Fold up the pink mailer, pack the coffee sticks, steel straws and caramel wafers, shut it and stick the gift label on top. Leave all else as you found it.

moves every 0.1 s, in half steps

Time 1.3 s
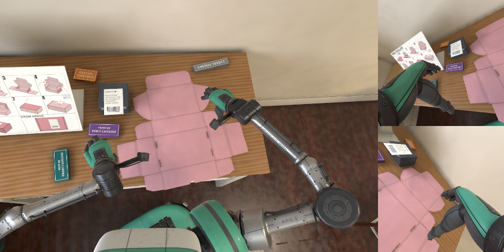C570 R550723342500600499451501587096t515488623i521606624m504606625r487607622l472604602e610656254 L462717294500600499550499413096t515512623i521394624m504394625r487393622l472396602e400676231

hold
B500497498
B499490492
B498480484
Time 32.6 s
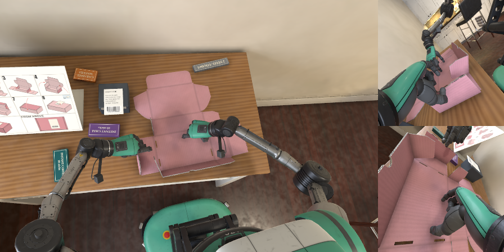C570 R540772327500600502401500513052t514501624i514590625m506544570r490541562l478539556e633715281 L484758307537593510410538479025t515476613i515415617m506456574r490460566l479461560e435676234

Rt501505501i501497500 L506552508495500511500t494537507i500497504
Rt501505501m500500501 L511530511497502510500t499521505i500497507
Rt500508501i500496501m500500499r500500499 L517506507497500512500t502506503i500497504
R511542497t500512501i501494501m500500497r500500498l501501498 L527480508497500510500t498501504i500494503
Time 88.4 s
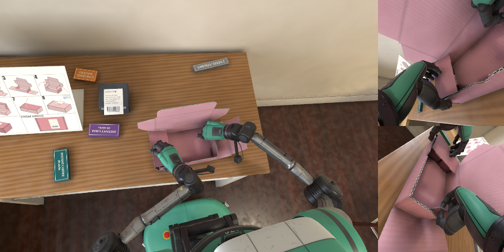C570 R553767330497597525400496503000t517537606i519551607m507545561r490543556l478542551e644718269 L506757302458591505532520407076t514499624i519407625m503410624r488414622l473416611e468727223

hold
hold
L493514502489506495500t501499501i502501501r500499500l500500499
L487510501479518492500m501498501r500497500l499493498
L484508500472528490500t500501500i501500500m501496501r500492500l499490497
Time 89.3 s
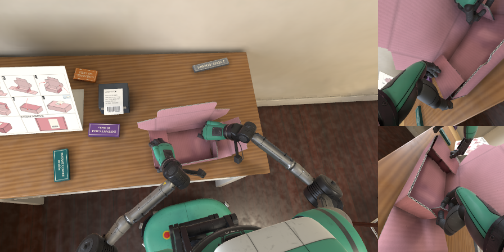C570 R553767329497597525400496503000t517537606i519551607m507545561r490543556l478542551e644718269 L502754301466594495502495400082t515503625i519402625m504410624r487404622l473404607e459722222

L479510502474532489500i503502501m501489502
L478512504478534490500m501488502
L480512505480534490500i503503501m500487502
L479514507482534491500t500499500i502505501r500501500
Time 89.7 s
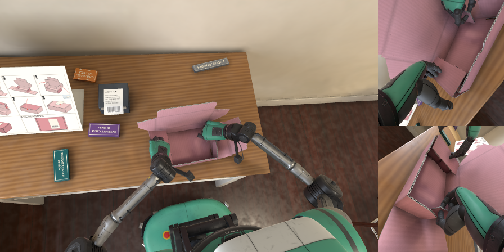C570 R553767329497597525400496503000t517537606i519551607m507545561r490543556l478542551e644718269 L499753302471595492476485404081t515503625i522403625m504410624r487404622l472403606e452716221

L477516506484536489500m500486502
L477518508487536488500i499501500m500494501r500502500l500501500
L479520509491536489500t500498500i498501500m500495501
L478522511493536490500t500499500i498499500m500497501r500502500l500501501
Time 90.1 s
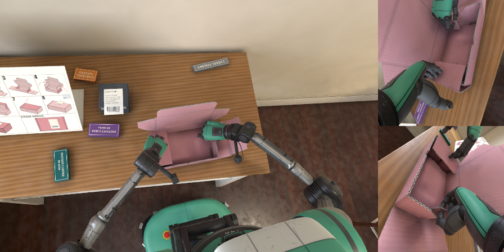C570 R553767329497597525400496503000t517537606i519551607m507545561r490543556l478542551e644718269 L497753304477597496449485415077t515501625i521406626m504412624r487405622l473405607e447711219

L478522511493534490500t500495500i499502500m500497501
L480522511495534488500t500489501i500506500m500498502r500502500l500502501
L480522511495534488500t500483500i500509500m499498502
L480522511495534488500t500488500r500502500l500502501
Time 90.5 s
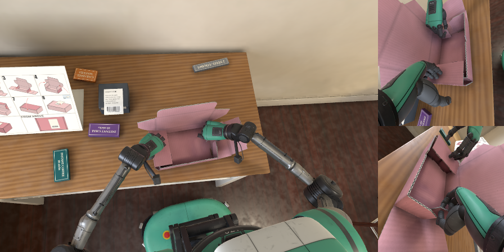C570 R553767329497597525400496503000t517537606i519551607m507545561r490543556l478542551e644718269 L495754306487599501427491432059t515488625i521411626m505418622r488407622l472406607e444707218

L480524511497534487500t500506499i500499499m499491502
L483524510498526491500m499489503
L488522507497512497500m499488503
Lm498488504
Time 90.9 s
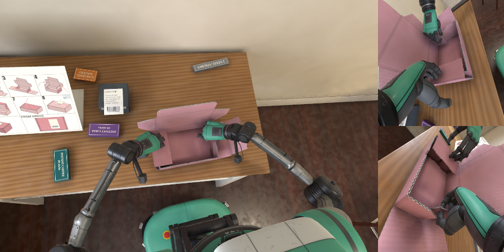C570 R553767329497597525400496503000t517537606i519551607m507545561r490543556l478542551e644718269 L493754308494600505417498445069t515496624i521409625m505416622r488408622l472407608e443706218

Li500500501m498487504
Lm498487504
R499502504500500500500t502511494i502491494m500500501 Lm499487504
Rt500501500i500499500 Lm499489504
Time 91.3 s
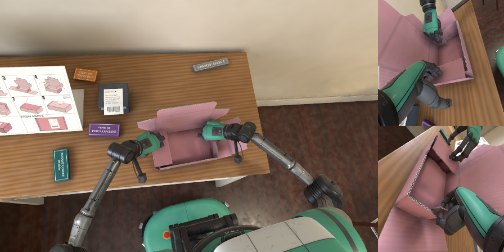C570 R553767330497597525400496503000t517537606i519551607m507546561r490543556l478542551e644718269 L493754308494600505417498445075t515497624i521409626m503405625r488408622l472407608e443707218

Rt500499500i500501500
Rt500498500i500502500 Lm500497502
Rt500497500i500503500 Lm500501501
Rt500497500i499504500 Li500501499m501502501
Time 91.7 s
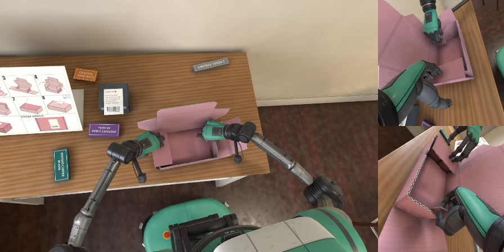C570 R553767330497597525400496503000t517535606i519554607m507546561r490543556l478542551e644718269 L493755308495600505417498445078t515497624i521409626m503400626r488408622l472407608e443707218

Rt500493501i498509500m500498504r500499502l500499501 L496520499m501504501
Rt501495500i499508500m500498509r500498506l501498505 Lm501506501
Rt501497500r500498504l500498504 Lm501508500
Rt501501500m499500513r500499507l501498504 Lm501509500
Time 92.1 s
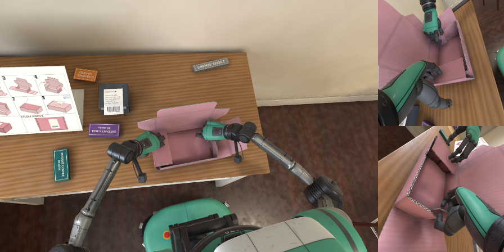C570 R553766329497597525400496503008t517530607i518562607m507543566r490541560l478540555e644718269 L493755309495600505417499445077t515497624i521410625m503401626r488408622l472407608e443707218

R501498502t500499500i499503501m499501512r500499505l500499504 L495520496m501511500
R502486501497500497500m499501512r500499505 L495520496i500499501m501512500
R502474501t499495500i499505500m500502510r500500502l500500503 Lm501514500
R501460502496498499500t500497500m500502507r500500501 L495522496m501515500
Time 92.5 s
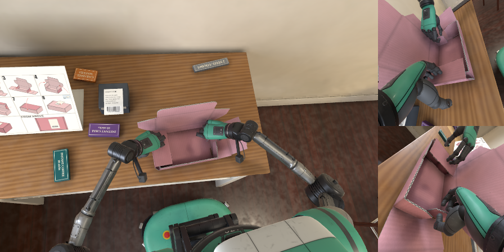C570 R554762329498597524400497503013t517527607i517567608m506544579r490540566l478539559e645717269 L494755309495600505417499445076t515497624i521409625m504403625r488408622l472407608e444707218

R506454502496496501500t500496500i500504500m500501499 L493522494m501516500
R510456501494496498500t500497500i500503500m500501496 Lm501516500
R517460499490494497500t499495500i499505500m500500496 Lm501517500
R525462501488494497500m500499498 Lm501518500
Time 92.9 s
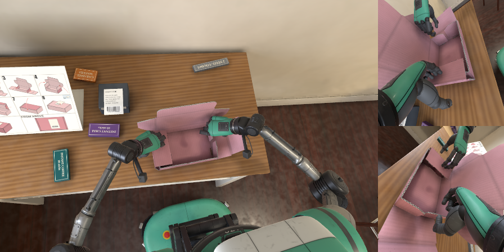C570 R557753329498598519400498499021t517523607i517572608m506545576r490540566l478539559e647714272 L494755309495600505417499445076t515497624i521409626m504404625r488408622l472407608e444707218

R531466500486492498500t499496500i499504500m500498498 Lm501519500
R531466500486490498500t500496500i500503500m500499498 Lm501519500
R531466500485490496500t499495500i499504499
R532468499485492496500t500496500 Lm501505502
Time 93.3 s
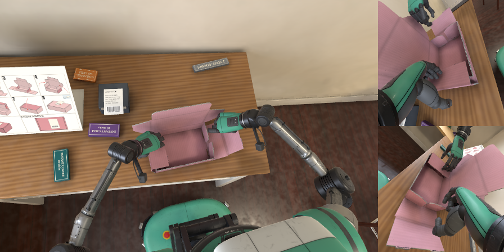C570 R564745328499600508400499493027t516518607i516576607m506544574r490540566l478539559e649709274 L494755309495600505417498445069t515497624i521409626m504418623r488408622l472407608e444707218

R531466500485492496500t499496501i499504501 L493520494m501503502
R533468501485490496500t499496503i499504503 Lm501501503
R525474501488492497500 Lm501499503
R510488501 Lm501497503
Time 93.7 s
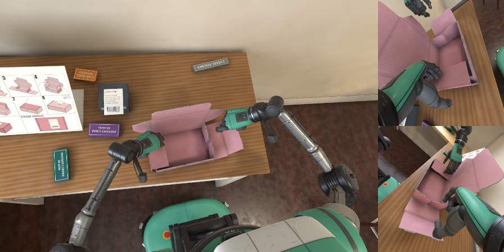C570 R570739327500600500401500487034t515513609i515581610m506544574r490540566l478539559e651706276 L494755309494600505417498444069t515497624i521409626m504418624r488408622l472407608e444707218

Lm501496503
Lm501494503
Lm501493504
Lm500491504
Lm500490503
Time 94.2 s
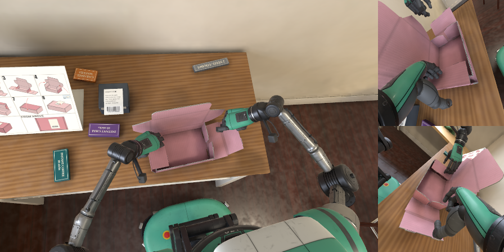C570 R570739327500600500401500487034t515513610i515581610m506544574r490540566l478539559e651706277 L493755308494600505417498444070t515497624i521409626m504416625r488408622l472407608e443707218

R498500499 Lm500489503
L497522497m500488503
L497520497m500487503
Lm500486502
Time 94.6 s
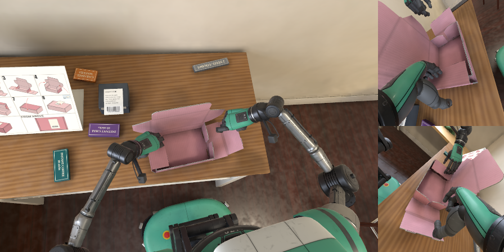C570 R570739327500600500401500487034t515513610i515581610m506544574r490540566l478539559e651706276 L493755308494600505417498444073t515497624i521409626m504409626r488408622l472407608e443707218

Lm500489501
hold
Rt501498503i500503505m500500504r500500501 Lm500497501
Rt503492510i501511512m499505522r500498512l501499504 Lm500500501
